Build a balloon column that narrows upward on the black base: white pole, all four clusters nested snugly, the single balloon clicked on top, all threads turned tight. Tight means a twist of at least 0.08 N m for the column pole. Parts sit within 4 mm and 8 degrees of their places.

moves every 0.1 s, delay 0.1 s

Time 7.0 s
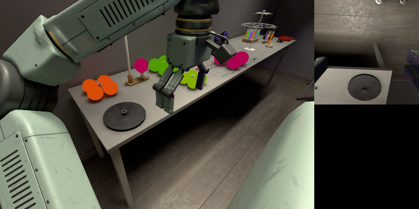C538 R518548325500600500426500433120e442530302 E458537

hold
R500497500
R500490500e500491500
R500482500e500482500
R500475500e500476500
R500474500e501476500
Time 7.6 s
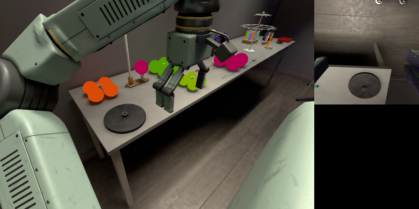C538 R518547325500600500426500433120e442530302 E458537

R500475500e501476499
R500479500e500478500
R500488500e498484501
hold
hold
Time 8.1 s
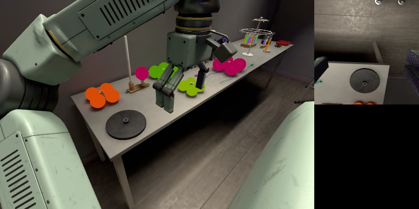C538 R518548325500600500426500433120e442530302 E458537

hold
hold
hold
B501499500
B505495499
B511490499
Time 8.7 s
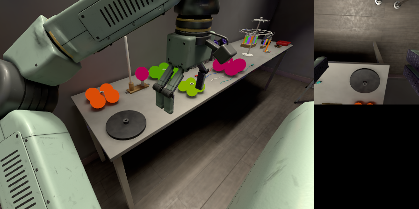C538 R518548325500600500426500433120e442530302 E458537

B517483498
B523478498
B529473497
B534468496
B538463496
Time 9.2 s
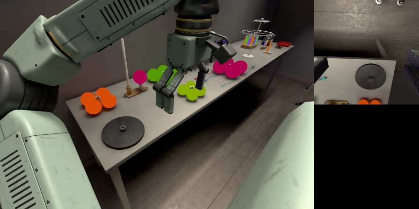C538 R518548325500600500426500433120e441530300 E458537

B541460496
B543458496
B545457495
B545457495
B545457495
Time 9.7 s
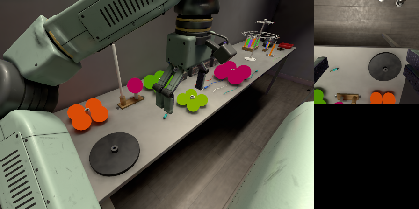C538 R518548325500600500426500433120e442530302 E458537

B545457495
B543458495
B540461496
B535466497
B532469497
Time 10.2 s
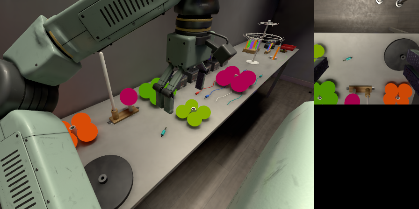C538 R518548325500600500426500433120e441530299 E458537

B528474497
B522479497
B516485498
B509491499
hold
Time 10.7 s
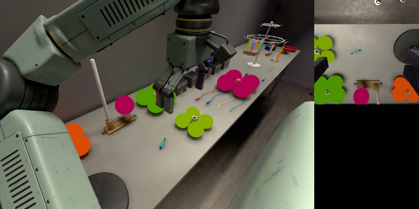C538 R518548325500600500426500433120e442530301 E458537

hold
hold
E510501
E536505
E569509
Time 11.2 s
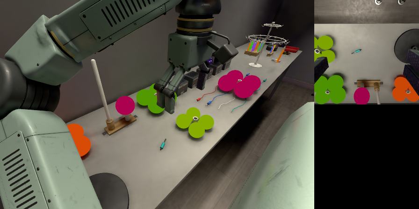C538 R521548324500600500423500436120e444530304 E460537

E600513
E614515
E608514
E582511
hold
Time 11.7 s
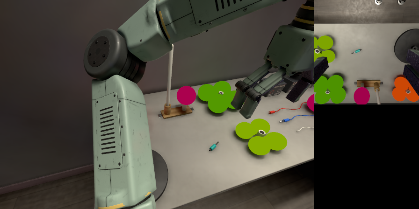C542 R565546303500600500402500482120e489529324 E490541

hold
hold
hold
hold
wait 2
R498505506500495500460
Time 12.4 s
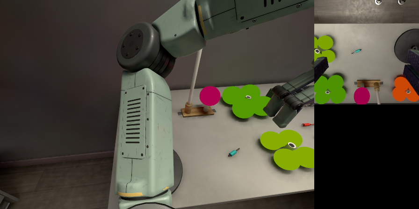C542 R571546298500600500401500490120e496529324 E494542

R496511513500489500460
R492519523500482500460
R490525531500475500460
R487531539500468500460
R485535545500463500460
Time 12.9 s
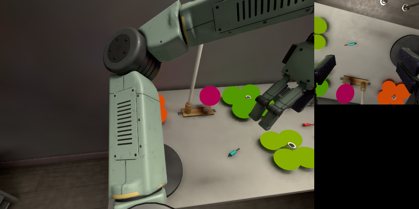C542 R567557311500600500411500454092e485532325 E494542

R483535549500460500467
R482533549500459500500
R480530551501457500500
R479525552501456500500
R478518550501456500500
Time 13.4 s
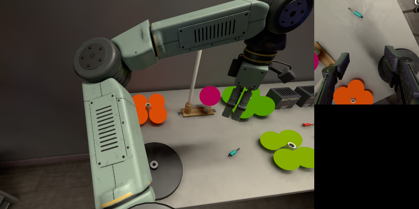C542 R558572334500600500459500409059e473535324 E494542

R476511549501455500500e486504496
R474500548501454500500e490506499
R472490546500455500500
R471478542501457500500
R470469541501457500500
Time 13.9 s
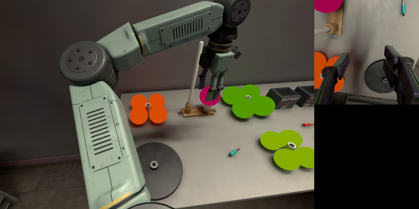C542 R543572361500600499545499411059e466535321 E494542

R476468539501461500500
R484474537501469501500
R496484534501479501500
R506491533501487500500
R513498530
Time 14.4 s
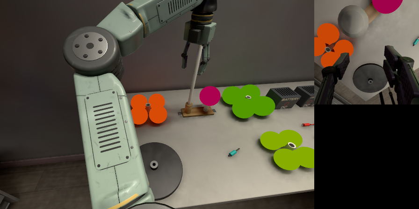C542 R536561380500600500583499444059e475530321 E494542

R516502526501499500500
R516503520
R514502516
R508501509
hold
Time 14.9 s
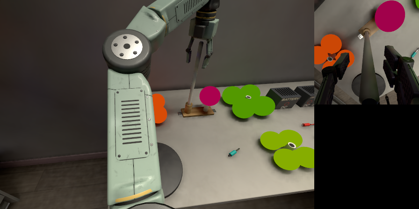C542 R542562390500600500584500446059e487532326 E494542

R501500500
hold
hold
R501500500
R502501501500500500460
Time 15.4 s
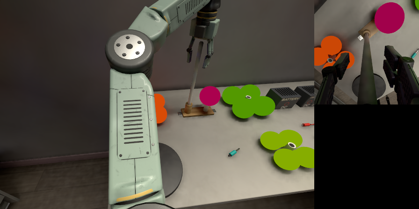C542 R543562390500600500584500445059e487532326 E494542

R502501501500500500460
R501501500500500500460
R500500500500500500460
R500499500500500500464
hold
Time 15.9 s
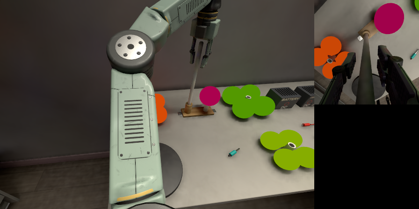C542 R543562391500600500584500445029e488532326 E494542

R500500500
hold
hold
hold
R500500500500500500495
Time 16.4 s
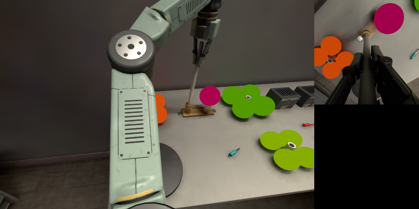C542 R543562391500600500584500445014e488532326 E494542

R500498500
R500495500
R500490500
R500485500
R499482499
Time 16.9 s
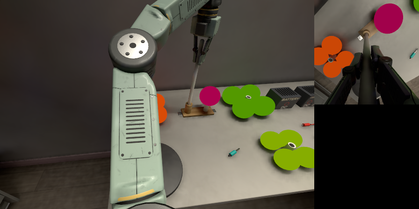C542 R543559391501600500584500445014e489532326 E494542

R496481498500500499500
R492480496502500497500
R488480493503500495500
R485483492503500495500
R485487493502500495500
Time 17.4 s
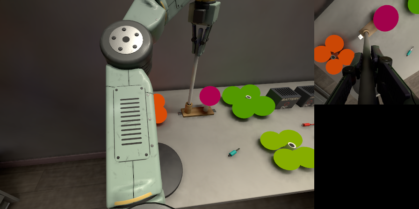C542 R539548388506600504584497445014e485527322 E494542

R491492495
hold
R501500500500500500500
hold
R499500499
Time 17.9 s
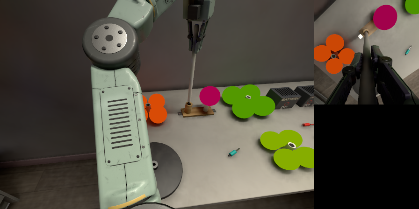C542 R536546387509599505583495445014e481526320 E494542

R495496493500496498500
R489492485500492496500
R480488474500486494500e461497484
R474485464499481493500e452500479
R472485458498478491500e448507478
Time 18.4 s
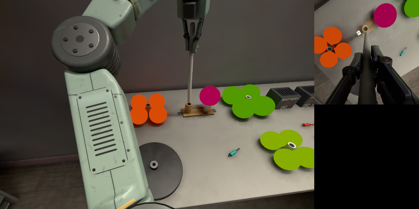C542 R529542377515598508592489461014e466525314 E494542

R471486453497477491500e447507472
R472491449497477491500
R475496447496478491500e452510465
R478502445496478491500e455519468
R479507448495478492500e460518466
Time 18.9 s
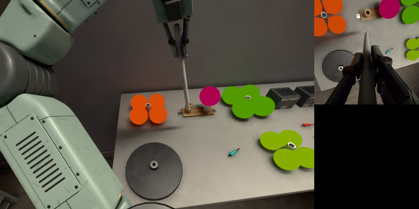C542 R517538354526596513596474497014e444528300 E494542

R479513453493474494500
R479517460491469496500
R480520475488463500500e485494463
R479522485486457504500e494492476
R480518476486459508500e499489481
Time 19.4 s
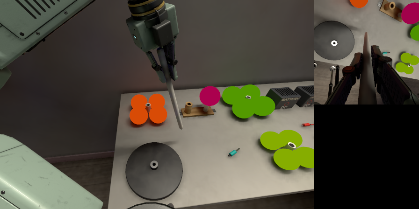C542 R506546334524596515580472552014e428532280 E494542

R481513461487462510500e498491479
R485508454489468510500e498495483
R488507460490474509500e497501493
R494510476492483506500e499502502
R499512490495489504500e500502506
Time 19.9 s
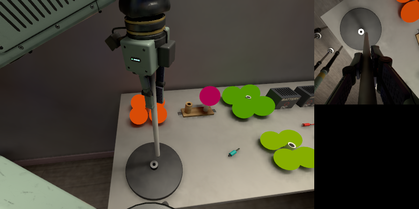C542 R498553316503600503539496592014e426529271 E494542

R502508498497495502500e502501506
R501503500499498501500e501500503
hold
hold
hold
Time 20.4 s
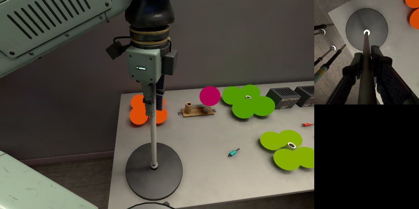C542 R498556315500600500532500595014e427530273 E494542

hold
R501499500
R502499501
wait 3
R499501501
R498501501
